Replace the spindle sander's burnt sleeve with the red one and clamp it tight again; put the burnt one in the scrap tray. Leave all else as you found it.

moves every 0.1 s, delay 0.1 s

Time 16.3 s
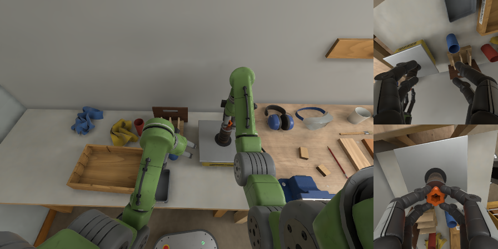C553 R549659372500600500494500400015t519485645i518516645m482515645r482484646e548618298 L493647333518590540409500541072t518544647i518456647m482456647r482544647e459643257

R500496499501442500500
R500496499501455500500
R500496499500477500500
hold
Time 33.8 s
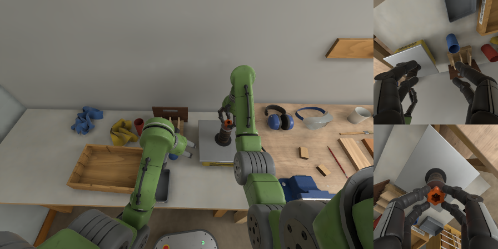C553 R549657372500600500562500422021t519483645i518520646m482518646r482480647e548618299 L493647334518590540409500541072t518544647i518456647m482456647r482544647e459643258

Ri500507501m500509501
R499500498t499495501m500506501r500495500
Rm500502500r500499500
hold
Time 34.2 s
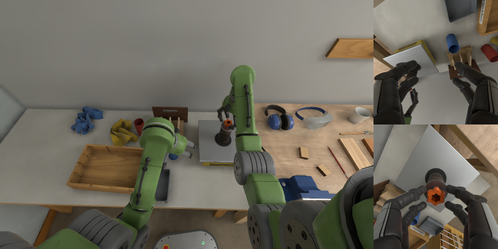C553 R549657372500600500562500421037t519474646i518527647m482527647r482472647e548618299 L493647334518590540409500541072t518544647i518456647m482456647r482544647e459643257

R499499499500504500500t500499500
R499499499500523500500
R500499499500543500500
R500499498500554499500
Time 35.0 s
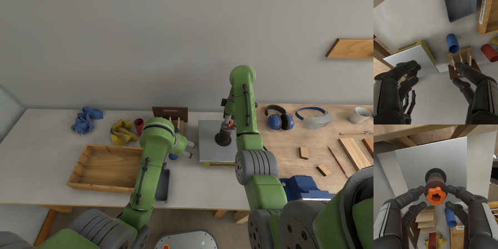C553 R549658372500600500474500403039t518473646i518527647m482527646r482472647e548614297 L493647334518590540409500541072t518544647i518456647m482456647r482544647e459643258

R500499499500556500500
R500500499500557500500
R500500498500557500500
R499499498500556500500
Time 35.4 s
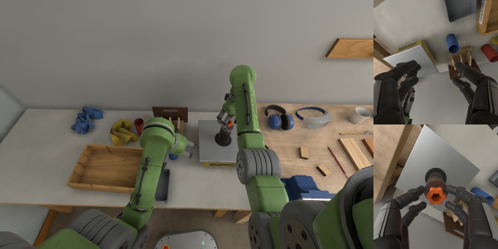C553 R549658372500600500412500453039t518473646i518527647m482527646r482472647e548611297 L493647334518590540409500541072t518544647i518456647m482456647r482544647e459643258

R499498499500557500500
R499499499500557500500
R499500499500556500500
R500499499500556500500
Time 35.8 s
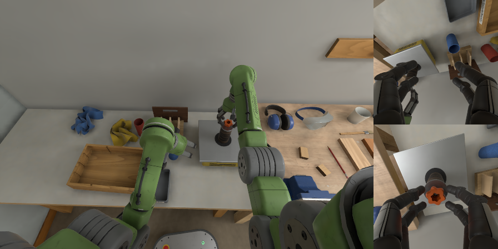C553 R549658372500600500406500533039t518473646i518527647m482527646r482472647e548606296 L493647334518590540409500541072t518544647i518456647m482456647r482544647e459643258

R500499499500557500500e500494500
R500499498500557500500
R499499498500556500500
R499499498500556500500
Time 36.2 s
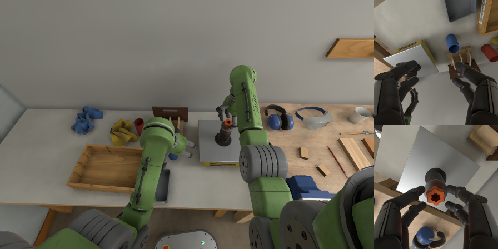C553 R549658372500600500460500592039t518473646i518527647m482527646r482472647e548603295 L493647334518590540409500541072t518544647i518456647m482456647r482544647e459643258

R499500499500557500500
R499499499500557500500e500496501
R500499499500556500500
R500500499500556500500e500502500
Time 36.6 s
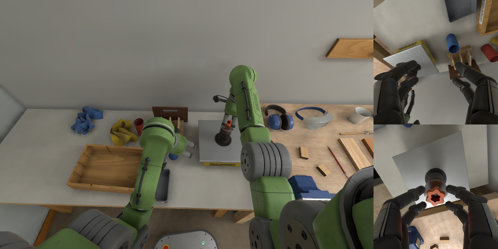C553 R549658372500600500540500592039t518473646i518527647m482527646r482472647e548599295 L493647334518590540409500541072t518544647i518456647m482456647r482544647e459643258

R500499499500557499500 Le499498499
R499499498500557499500e499502501
R499498498501553500500
R499500498500534500500e500503501
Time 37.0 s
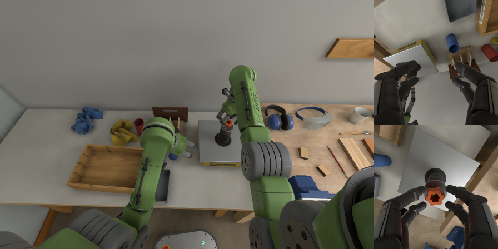C553 R549658372500600500594500533039t518473646i518527647m482527646r482472647e548599295 L493647334518590540409500541072t518544647i518456647m482456647r482544647e459643257

R499499499500513500500
hold
hold
Rt500502500i500497500m500498500r500503500
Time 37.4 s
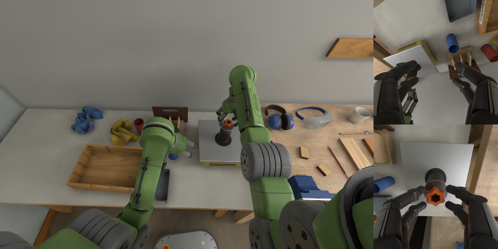C553 R549658372500600500600500504039t518473646i518527647m482527646r482472647e548599295 L493646334518590540409500541072t518544647i518456647m482456647r482544647e459643258

Rt500505500i500494500m500495500r500505500
Rr500505500
Rt500504500i500494500m500495500r500505500
Rt500504500i500494500m500495500r500505500
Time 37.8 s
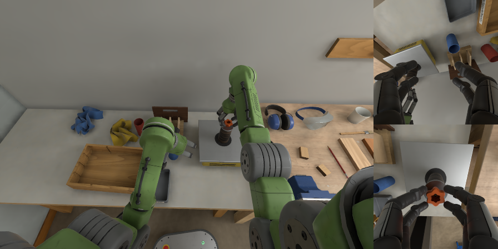C553 R549658372500600500600500504029t518477646i518522647m482523646r482477647e548599295 L493646334518590540409500541072t518544647i518456647m482456647r482544647e459643258

Rt500504500i500494500r500505500
Rt500504500i500494500m500495500r500505500
Rt500504500i500494500m500495500r500505500
R500499499500496500500t500502500i500499499r500500499
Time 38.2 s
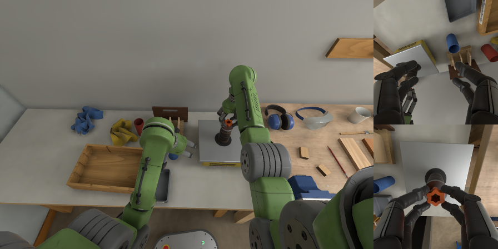C553 R549658372500600500600500504020t518481647i518518647m482519647r482481647e548599295 L493646334518590540409500541072t518544647i518456647m482456647r482544647e459643258

R499499499500477500500t500504498i500491496m500493497r500508497
R499499498500457500500t500514494i500478489m500481491r500522490
R499499499500446500500t500522490i500466482m500470484r500534483
R500498499500443500500t500523489i500464480m500468482r500535481
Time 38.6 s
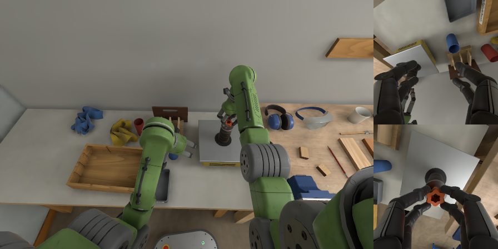C553 R549658372500600500590500544017t519483646i518516646m482516646r482482646e548601295 L493646334518590540409500541072t518544647i518456647m482456647r482544647e459643258

R499497498501443500500m500469483
R500497498501444500500
R500497498500443500500e500511504
R500497499500443500500 Le499498499
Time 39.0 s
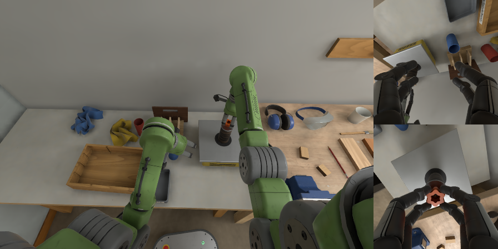C553 R549658372500600500529500596015t519484645i518516646m482515645r482483646e548604294 L493646333518590540409500541072t518544647i518456647m482456647r482544647e459643257

R500497499500443500500
R500497499500443500500
R500497498501443500500e500511504
R500497499501444500500
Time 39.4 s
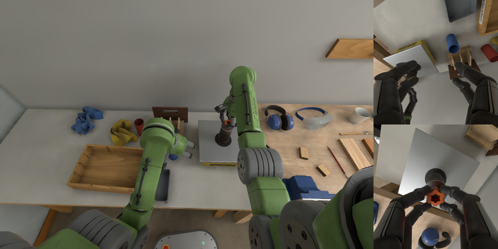C553 R549659372500600500449500586015t519484645i518516646m482515645r482483646e548608296 L493647333518590540409500541072t518544647i518456647m482456647r482544647e459643257

R500497499500444500500
R500497499500443500500
R500497499500443500500
R500497499500443500500
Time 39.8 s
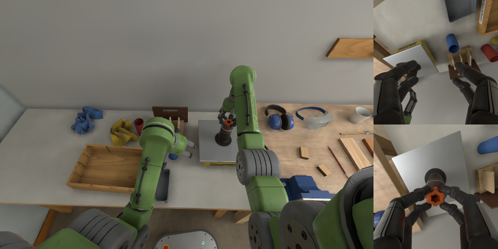C553 R549658372499600499402500522015t519485645i518516646m482515645r482483646e548612297 L493646334518590540409500541072t518544647i518456647m482456647r482544647e459643258

R500497499501443500500
R500496499501444500500e500510504
R500496499500444500500e500507505 Le499498499
R500496499500443500500e500502504
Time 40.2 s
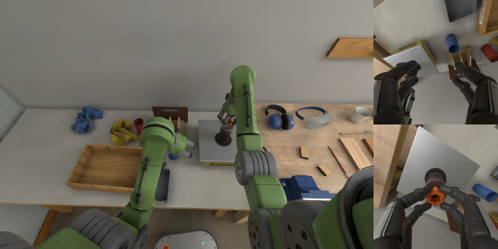C553 R549657372500600500417500444015t519485645i518516646m482515645r482483646e548615297 L493646334518590540409500541072t518544647i518456647m482456647r482544647e459643258

R500496499501443500500e500499502
R500496499501443500500e500499502
R500496499500443500500e500499502
R500496499500444500500e500499502
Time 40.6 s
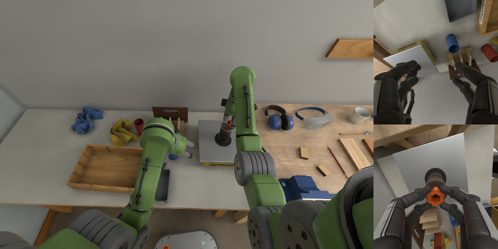C553 R549658372500600499486499401015t519485645i518516646m482515645r482483646e548617298 L493647333518590540409500541072t518544647i518456647m482456647r482544647e459643257

R500496499501444500500e500501502
R500496499501447500500
R500496499500466500500
R499496499500486500500
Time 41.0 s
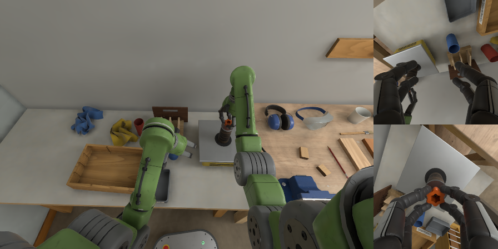C553 R549658372500600500558500418015t519485645i518516646m482515645r482483646e548618298 L493647333518590540409500541072t518544647i518456647m482456647r482544647e459643257

hold
hold
Rt499516493i501473487m501476489r501526488
Rt500506498i500490497m500491497r500510497
Rt500499500i500501500m500501500r500499500
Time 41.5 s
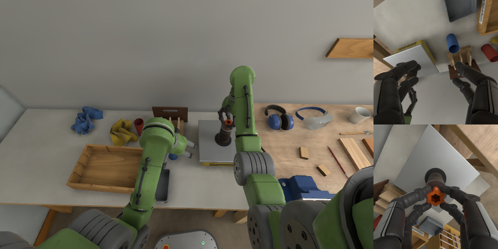C553 R549658372500600500562500422015t519484646i518516646m482515646r482483646e548618298 L493647333518590540409500541072t518544647i518456647m482456647r482544647e459643257

Rt500499500i500501500r500499500
Rt500498499i500501499m500501499r500499499
Rt500498499i500501499m500501499r500498499
Rt500494500i500506500m500505500r500495500
